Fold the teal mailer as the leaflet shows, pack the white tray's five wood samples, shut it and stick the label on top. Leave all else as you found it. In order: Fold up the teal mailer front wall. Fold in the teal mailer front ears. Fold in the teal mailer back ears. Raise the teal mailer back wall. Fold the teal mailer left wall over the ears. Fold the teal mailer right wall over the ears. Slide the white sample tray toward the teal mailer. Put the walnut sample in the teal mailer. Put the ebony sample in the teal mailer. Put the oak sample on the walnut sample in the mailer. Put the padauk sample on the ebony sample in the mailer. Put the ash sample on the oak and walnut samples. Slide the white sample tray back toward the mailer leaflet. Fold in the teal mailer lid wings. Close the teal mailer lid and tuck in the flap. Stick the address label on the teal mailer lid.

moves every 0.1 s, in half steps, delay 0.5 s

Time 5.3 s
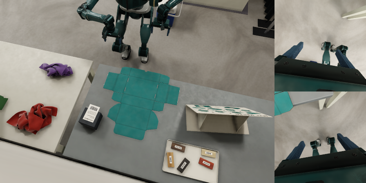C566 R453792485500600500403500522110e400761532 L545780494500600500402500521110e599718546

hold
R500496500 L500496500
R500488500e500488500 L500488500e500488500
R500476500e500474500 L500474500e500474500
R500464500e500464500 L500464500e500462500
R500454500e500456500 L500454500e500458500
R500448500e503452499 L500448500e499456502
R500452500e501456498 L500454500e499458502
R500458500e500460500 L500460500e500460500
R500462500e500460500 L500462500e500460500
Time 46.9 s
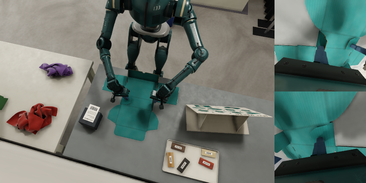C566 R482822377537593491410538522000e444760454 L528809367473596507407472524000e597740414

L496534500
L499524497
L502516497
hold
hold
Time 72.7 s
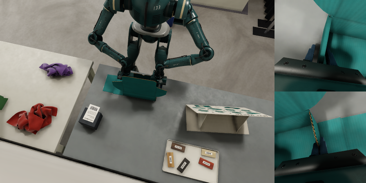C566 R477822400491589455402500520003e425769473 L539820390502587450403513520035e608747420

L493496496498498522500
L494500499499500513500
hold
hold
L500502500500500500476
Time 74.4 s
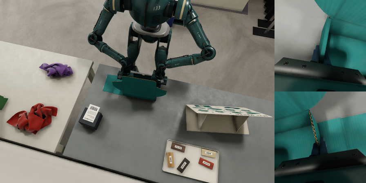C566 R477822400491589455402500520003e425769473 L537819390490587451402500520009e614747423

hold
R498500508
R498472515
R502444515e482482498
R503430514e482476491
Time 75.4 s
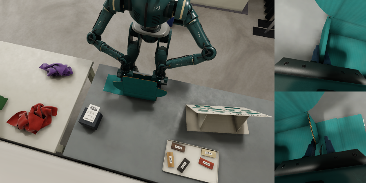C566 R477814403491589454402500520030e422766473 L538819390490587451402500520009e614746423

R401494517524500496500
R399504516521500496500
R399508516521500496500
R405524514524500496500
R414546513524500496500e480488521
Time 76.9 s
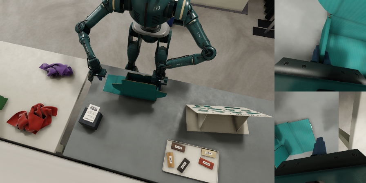C566 R432812414500600501402500520000e405755483 L538819390490587451402500520009e614746423

R508550495
R501528498
R500518500
R500510500
R500510500
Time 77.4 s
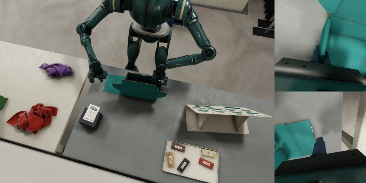C566 R433821412500600501402500520000e408758482 L538819390490587451402500520009e614746423

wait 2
R505508499
R511504497
R518504497
R524504496
hold
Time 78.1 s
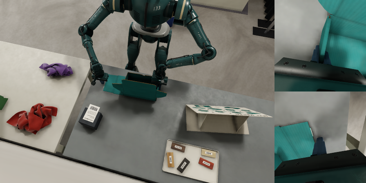C566 R433824412500600501402500520000e409759482 L538819390490587451402500520009e614746423

hold
R504498500
R504492500499500497500
R505480499498500485500
R507472500493500473500
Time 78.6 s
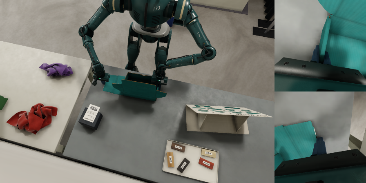C566 R436824412499600501402499520000e410760481 L538819390490587451402500520009e614746423

R513468498492500467500
R521464496494500464500
R530462493492500463500
R537466492492500463500
R543472491492500463500
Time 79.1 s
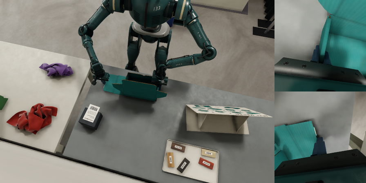C566 R437820412510600498403510520000e408759483 L538819390490587451402500520009e615746423

R545482492492500463500e504510509
R542502493493500465500e507516507
R537520492494500471500
R530530493493502481500
R527526493491504492514
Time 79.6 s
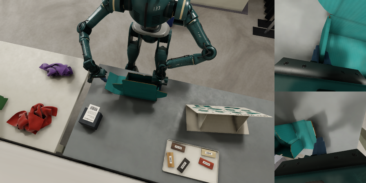C566 R444811410541591492411542519000e406760488 L538819390490587451402501520009e615746423

R525500494488508497512
R524480496487510502526
R520458491487512506500
R525450490487512511527
R535452489487510511500
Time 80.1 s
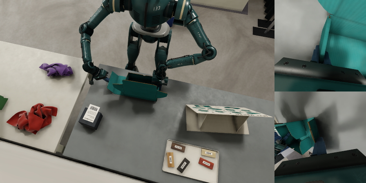C566 R451814408559579485422561516000e409764490 L539819389491587451402501520009e615746423

R546456486487510511522
R553468486488510512500
R559478484490508513511
R556492485490508508500
R548500487489508503500
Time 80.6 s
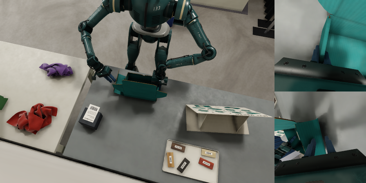C566 R459805406552580470420558516040e406763493 L538819390490587451402500519009e615746423

R527504493
R509502496 L499500502499500502500
R501502498
hold
R503502499499500502504
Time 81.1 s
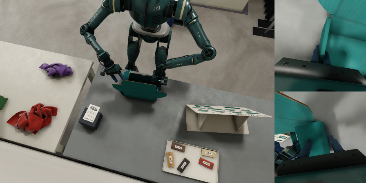C566 R473800402542580458417553518060e411766488 L538819390491587451402500520009e614746423

R518508494495504504500
R534518490491506506500
R538526491490506513500
R533534492493506519496
R519536495497504524500 L498500499
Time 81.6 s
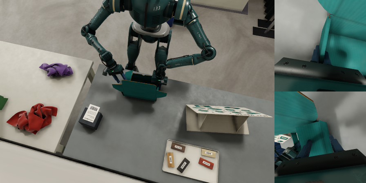C566 R475800401542580457417553517060e412767488 L538819390491587451402500519009e614747423

R504536498500504531493
R494536499501502533500
R488536500500502535492
R488534500501502533500
R490532501502502534494
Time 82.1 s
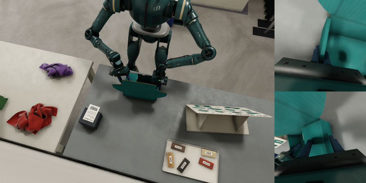C566 R482807399528581449411542518060e419772484 L538819390491587451402500520009e614747423

R490524501504502533500e522496471
R493516500506500529493
R493506500505500519500
R492500502503500511491
R492496502500500500500
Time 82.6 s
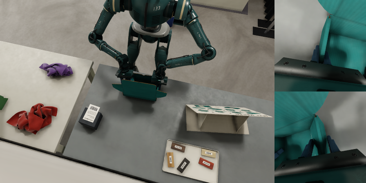C566 R480816399501586449403513520040e425774478 L537819390490587451402500520009e614747423

R490496501499500495490
R488500500
R490502501499502497490
R490502501500502500490
R493502500501500505491
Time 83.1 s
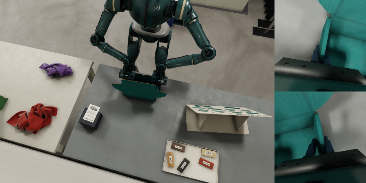C566 R479817400489587451402499520026e428773475 L537819390489587451402499520009e614747423

hold
hold
hold
R497500501500500500519
hold
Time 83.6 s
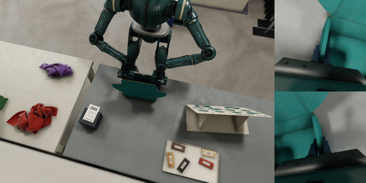C566 R478817400491587451402501520012e426773476 L537819390490587451402500520009e614747423

hold
hold
R503500499500500500494
R504500500
R504500500500500500489
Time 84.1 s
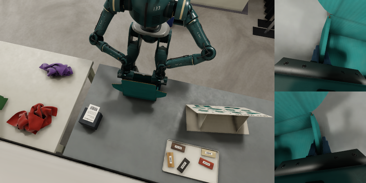C566 R477817400490587451402500520024e426772476 L537819390490587451402500520009e614747423

R500500500
R497500501499500497492
R497500501500500500500
hold
hold
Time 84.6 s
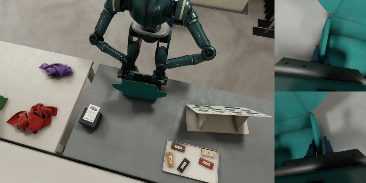C566 R478817400490587451402500520016e427773476 L537819390490587451402500520009e614747423

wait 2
R498512499
R498524499
R497534501
R496542502
R496538502
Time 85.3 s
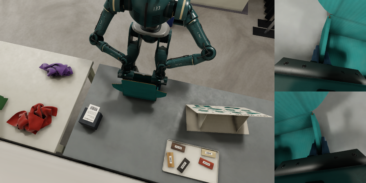C566 R478817400491587451402501520010e426773476 L537819390490587451402500520009e614747423

R496532502503500502525
R495532501503502507500
R490530501502502515500
R487532502503500525500
R486534501504500533500
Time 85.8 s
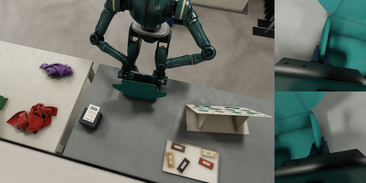C566 R478819400490586450402500520010e427773476 L538819390491587451402500519009e614747423

R491534499502500524500
R497530498498502508500
R504512498494504491500e492502509
R508494495491504480489
R508492495489502479500
